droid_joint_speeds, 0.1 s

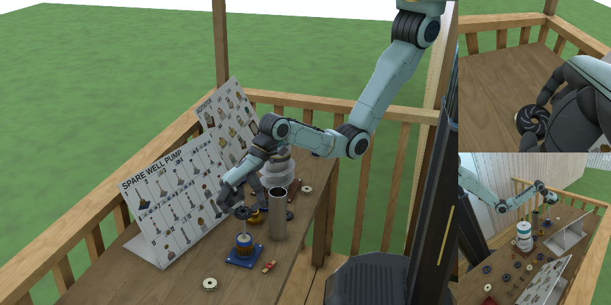R joints -46 30 91 6 -79 27, 521 549 219, -17 35 -92, 88 47 1, 29, tips 22 23 130, 23 88 131, 8 54 76, -14 52 67. Torso joints 695. Base. Camera 261 1517 994, 25 -83 -50, -96 -26 -4

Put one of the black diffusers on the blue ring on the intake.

[0.45, -0.02, 0.17, 0.69, -0.32, -0.83, 0.89, 0.000, 0.000, 0.000, 0.000, 0.000, 0.000, 0.000, 0.000, 0.000, 0.000, 0.000, 0.000, 0.000, 0.000, 0.000, 0.00]
